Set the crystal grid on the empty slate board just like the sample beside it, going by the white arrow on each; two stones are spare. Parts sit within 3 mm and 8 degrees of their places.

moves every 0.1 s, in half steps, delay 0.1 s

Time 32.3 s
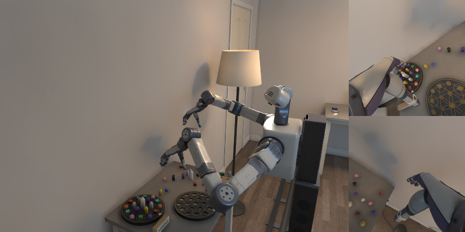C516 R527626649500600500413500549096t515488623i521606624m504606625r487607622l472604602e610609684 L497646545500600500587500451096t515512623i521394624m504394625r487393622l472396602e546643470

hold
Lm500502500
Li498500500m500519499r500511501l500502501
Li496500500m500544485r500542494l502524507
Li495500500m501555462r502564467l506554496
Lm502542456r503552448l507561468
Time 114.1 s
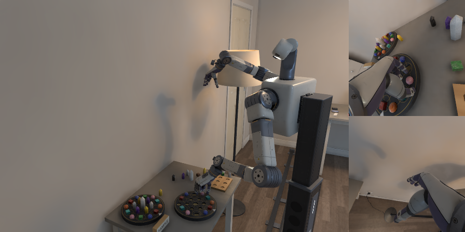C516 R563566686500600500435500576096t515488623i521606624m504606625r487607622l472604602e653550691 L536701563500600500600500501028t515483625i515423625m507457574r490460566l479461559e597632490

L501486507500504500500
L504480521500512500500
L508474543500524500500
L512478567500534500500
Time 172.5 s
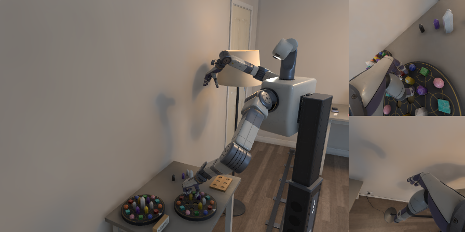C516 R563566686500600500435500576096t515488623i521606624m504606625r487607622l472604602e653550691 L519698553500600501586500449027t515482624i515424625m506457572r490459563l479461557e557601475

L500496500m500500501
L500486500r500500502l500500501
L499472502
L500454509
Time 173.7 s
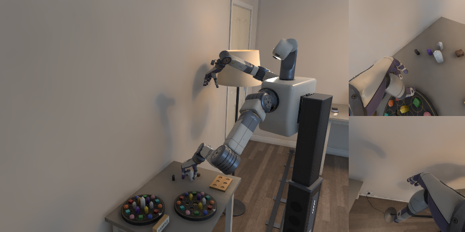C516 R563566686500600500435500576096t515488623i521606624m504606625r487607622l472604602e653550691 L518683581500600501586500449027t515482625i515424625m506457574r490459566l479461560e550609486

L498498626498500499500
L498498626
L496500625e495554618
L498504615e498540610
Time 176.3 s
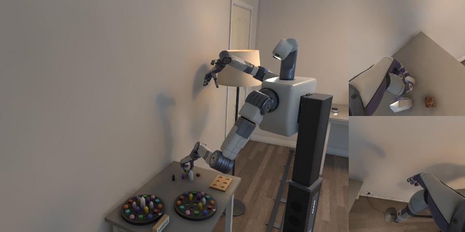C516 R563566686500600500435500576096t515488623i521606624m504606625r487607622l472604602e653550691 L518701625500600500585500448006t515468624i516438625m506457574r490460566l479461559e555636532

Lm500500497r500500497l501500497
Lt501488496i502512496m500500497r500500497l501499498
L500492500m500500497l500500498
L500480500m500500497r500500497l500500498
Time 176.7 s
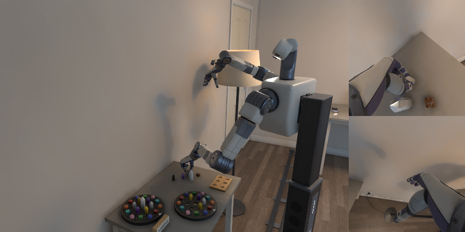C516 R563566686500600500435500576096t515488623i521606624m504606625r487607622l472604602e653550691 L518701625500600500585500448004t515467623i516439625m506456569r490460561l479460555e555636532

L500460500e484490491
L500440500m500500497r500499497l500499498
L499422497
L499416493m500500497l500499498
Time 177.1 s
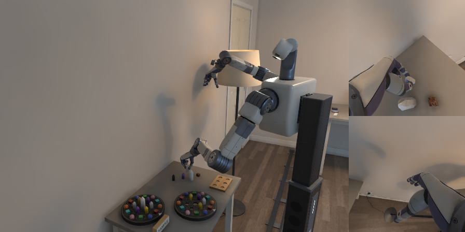C516 R563566686500600500435500576096t515488623i521606624m504606625r487607622l472604602e653550691 L518692625500600500585500448004t515467623i516439625m506456566r490459558l479460553e553634530

L499418478m500499498r499499498
L498428454
L497448422
L495470397m500499499r500498499l500499499e486454398
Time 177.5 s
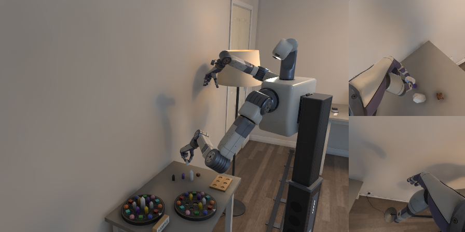C516 R563566686500600500435500576096t515488623i521606624m504606625r487607622l472604602e653550691 L518678619500600500585500448005t515467623i516439625m506455564r490458556l478459551e549631525

L492490383e489444386
L491498376e493432381
L493502375501498498500e498422385
L493500377
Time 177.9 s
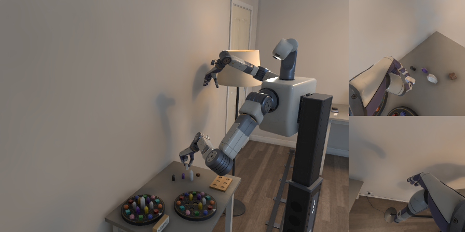C516 R563566686500600500435500576096t515488623i521606624m504606625r487607622l472604602e653550691 L516675597500600500585500448005t515467623i516439625m506455563r490457556l478458551e547621504

L493500377
L493500377
L494504378
L493512381e486376448
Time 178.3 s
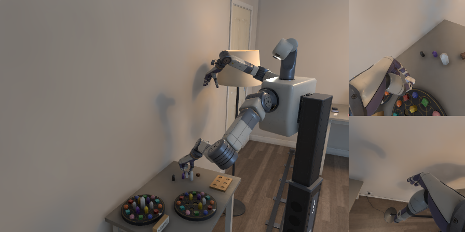C516 R563566686500600500435500576096t515488623i521606624m504606625r487607622l472604602e653550691 L515675573500600500586500449005t515467623i516439625m506455563r490457556l478458550e547602484

L494526388e480388470
L495546391e498426475
L497560401e525478474
L498566420497498501500e539520476
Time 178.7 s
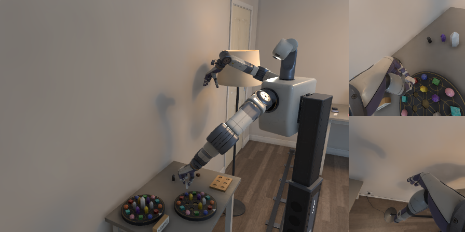C516 R563567686500600500435500576096t515488623i521606624m504606625r487607622l472604602e653550691 L513681552500600500586500448005t515467623i516439625m506455563r490457556l478458550e544581476

L499560447
L500548476
L499534493
L499520502
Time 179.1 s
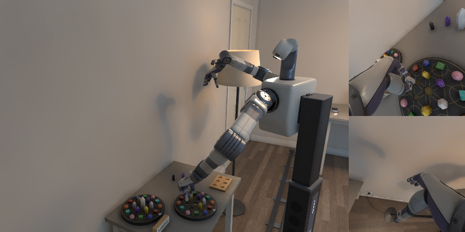C516 R563566686500600500435500576096t515488623i521606624m504606625r487607622l472604602e653550691 L513691543500600500586500449005t515467623i516439625m506455563r490457556l478458550e551586472

L501510503
Lt502488497
hold
L501500498
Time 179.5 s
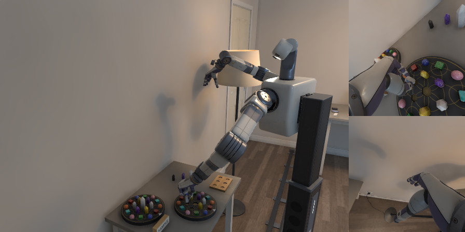C516 R563566686500600500435500576096t515488623i521606624m504606625r487607622l472604602e653550691 L513693543500600500586500449005t515467624i516439625m506455563r490457556l478458550e552589473

hold
hold
L500506500
L500514500499500497500
L500520500
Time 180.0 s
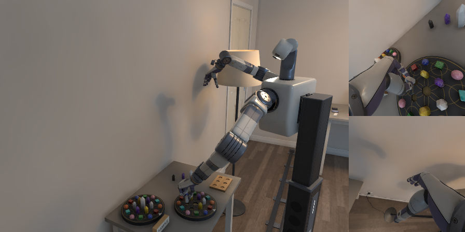C516 R563566686500600500435500576096t515488623i521606624m504606625r487607622l472604602e653550691 L513694543500600500586500449005t516467624i516439625m506455563r490457556l478458550e552589473

L499520502
L502518501
L502514501
hold
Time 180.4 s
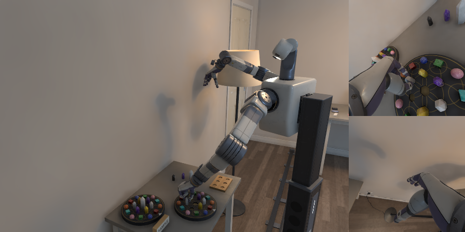C516 R563566686500600500435500576096t515488623i521606624m504606625r487607622l472604602e653550691 L513698543501600499586499449005t516467624i516439625m506455563r490457556l478458550e553592473

hold
hold
Lt501490497i501510497
Lt500496499i500504499
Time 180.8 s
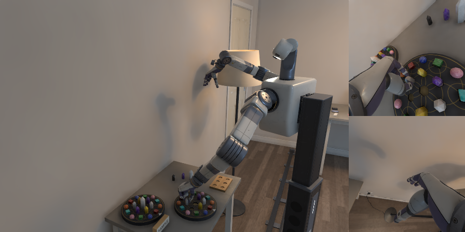C516 R563566686500600500435500576096t515488623i521606624m504606625r487607622l472604602e653550691 L513698543501600499586499449005t516467624i516439625m506455563r490457556l478458550e553593474

Lt500501500i500499500
Lt500503500i500497500
Lt500505500i500496500
Lt500516500i500485500m500502503r500502504l500501503
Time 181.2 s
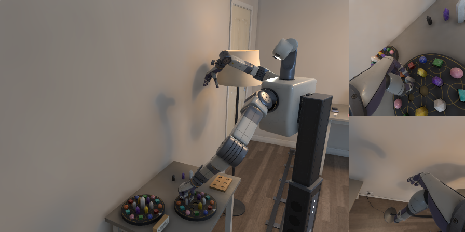C516 R563566686500600500435500576096t515488623i521606624m504606625r487607622l472604602e653550691 L513698543501600499586499449009t516469624i516437625m506455563r490457556l478458550e553593474

Lt500515500i500485500m500501504r500501503
Lm500502507r500502507l501502506
Li499496500m500501507r500501504l501501503
Lm500500506r500500504
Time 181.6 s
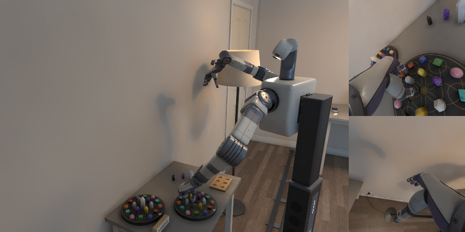C516 R563566686500600500435500576096t515488623i521606624m504606625r487607622l472604602e653550691 L513698543501600499586499449030t515484624i516422625m506457568r490459561l478460555e553593474

Lm500499504r500500502l500500502
Lr500500502
L500498500r500500502
L501488503m500500501r500500502l500500502
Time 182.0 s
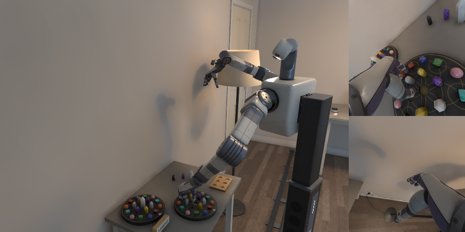C516 R563566686500600500435500576096t515488623i521606624m504606625r487607622l472604602e653550691 L513698543501600499586499449031t515485624i515421625m506456574r490459564l478460558e553593474

L501476507r500501501
L503460528500496500500r500501501
L505450553500492500500l501500501e472484514
L512448584500490500500
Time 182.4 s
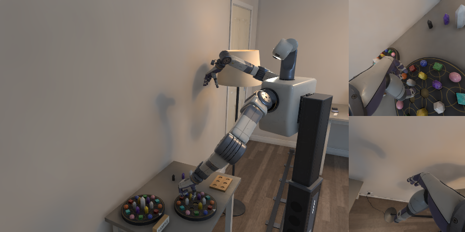C516 R563566686500600500435500576096t515488623i521606624m504606625r487607622l472604602e653550691 L514693546501600499587499450031t515485624i515421625m506456574r490460566l478461559e552591474

L515454605500488500500
L519472617500486500500
L518488619500488500500
L519498622500488500500
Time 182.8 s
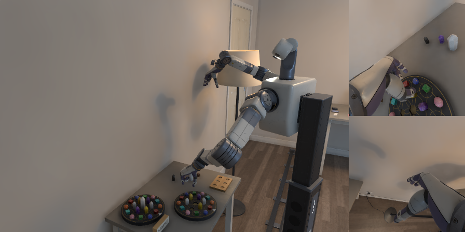C516 R563566686500600500435500576096t515488623i521606624m504606625r487607622l472604602e653549691 L517686566501600499591499458031t515485624i515421625m506456574r490460566l479461560e549599479

L519500622500488500500
L518500624502488501500
L519500622502488501500
L518500615502488501500e513574610
